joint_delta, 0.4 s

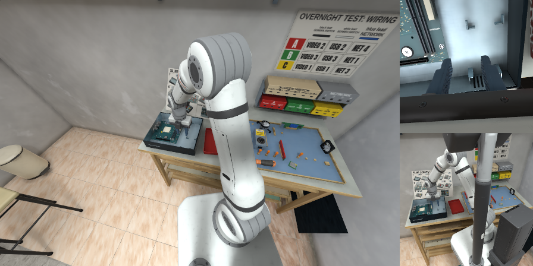R joints -22 25 113 0 42 45, 506 180 952, 0 0 -100, -39 -92 0, 41. Torso joints 505. Base. Camera 0 141 1536, 64 -8 -76, -12 -99 0

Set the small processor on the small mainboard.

R604427614498464432500
